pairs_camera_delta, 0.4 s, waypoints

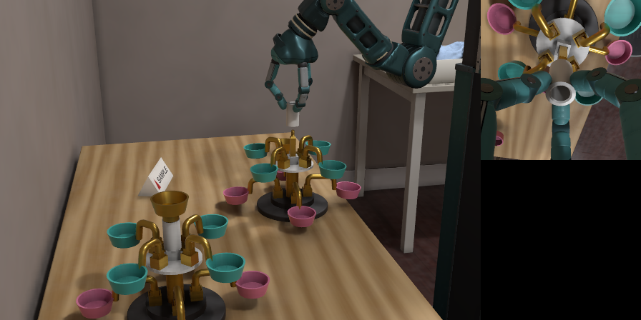R 115 -123 1370, 0 94 33, 98 6 -17, 22, tips 0 -19 151, 16 9 151, -17 10 151. Base. Camera 598, -2 -94 -34

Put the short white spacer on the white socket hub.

position x=+1 y=+6 z=+1 rotation rx=+0.1 ry=-0.3 rz=+0.1 grip=-14 thumb thumb_x=+0 thumb_y=+13 thumb_z=-6 index index_x=-16 index_y=-10 index_z=-9 middle middle_x=+16 middle_y=-10 middle_z=-9 | base forward=+0 left=+0 turn_left=+0.0
